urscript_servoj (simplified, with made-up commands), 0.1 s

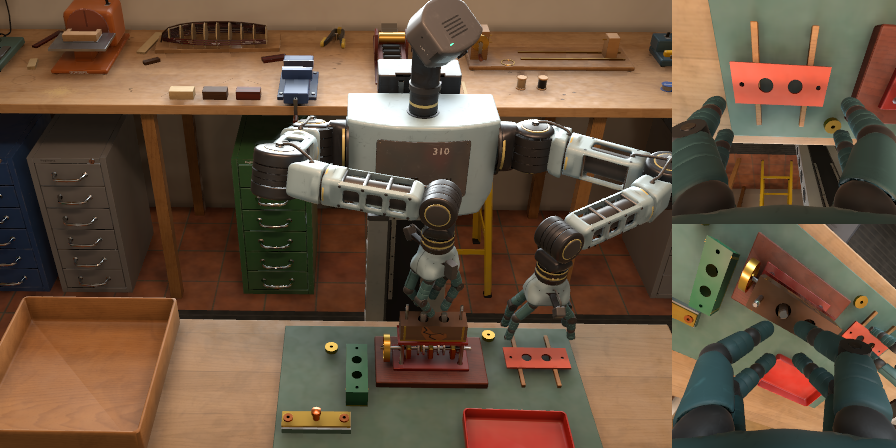R joints 110 16 -96 93 -71 88 133, 429 5 1055, 0 0 -100, -55 84 0, 18, tips 19 -17 131, 19 17 131, -19 16 131, -19 -16 131. L joints 92 67 -95 127 -90 86 -28, 383 227 951, -1 -2 -100, 5 -100 2, 108, tips 19 61 132, 19 -62 132, -19 -62 132, -19 61 132. Torso joints 697. Base. Camera 1526 -147 2026, -81 -2 -59, -2 100 0
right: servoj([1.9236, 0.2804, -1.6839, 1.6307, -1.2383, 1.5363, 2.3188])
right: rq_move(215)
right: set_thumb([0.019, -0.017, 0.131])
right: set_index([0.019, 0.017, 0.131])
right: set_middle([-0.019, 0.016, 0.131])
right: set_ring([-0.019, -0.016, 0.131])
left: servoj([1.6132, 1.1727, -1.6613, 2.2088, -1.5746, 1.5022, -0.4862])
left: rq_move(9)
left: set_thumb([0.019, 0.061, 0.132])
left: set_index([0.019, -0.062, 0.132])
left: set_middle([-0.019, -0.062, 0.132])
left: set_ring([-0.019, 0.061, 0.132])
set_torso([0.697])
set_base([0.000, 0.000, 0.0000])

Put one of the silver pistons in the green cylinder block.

right: set_middle([-0.019, 0.017, 0.131])
right: set_ring([-0.019, -0.017, 0.131])
left: servoj([1.6152, 1.1643, -1.6235, 2.1299, -1.4469, 1.5075, -0.3771])
left: rq_move(51)
left: set_thumb([0.019, 0.051, 0.131])
left: set_index([0.019, -0.052, 0.131])
left: set_middle([-0.019, -0.051, 0.131])
left: set_ring([-0.019, 0.050, 0.131])
